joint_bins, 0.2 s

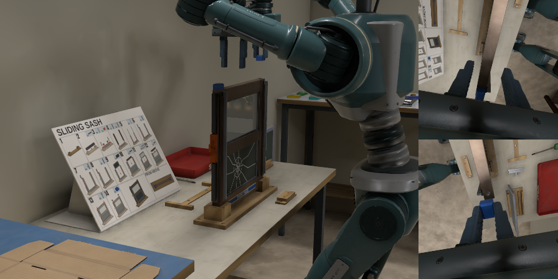R joints 133 42 -106 111 124 -93 -25, 369 -159 441, 0 -2 -100, 100 2 0, 19. L joints 114 24 -85 105 115 -99 -6, 366 43 427, 1 1 -100, -100 1 -1, 44. Torso joints 408. Base. Camera -308 1478 558, 45 -87 -21, -89 -46 0

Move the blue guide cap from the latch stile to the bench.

128 129 128 128 128 128 128 1 129 157 130 142 131 121 115 102 128 128 128 128
